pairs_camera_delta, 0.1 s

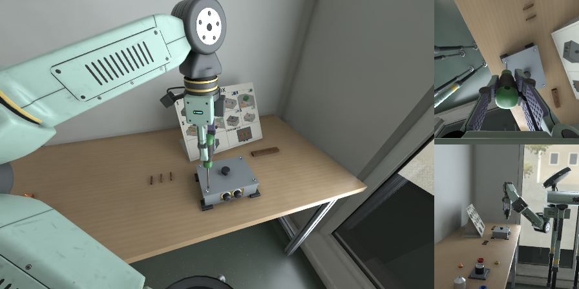R -30 11 389, 0 79 61, 11 -61 79, 31. Base. Head -16 37. Camera 490, 0 -79 -61

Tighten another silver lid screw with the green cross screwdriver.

position x=+0 y=-1 z=-1 rotation rx=+0.0 ry=-0.4 rz=-0.3 grip=-31 | base forward=+0 left=+0 turn_left=+0.0 | head pan=+0.1 tilt=+0.0
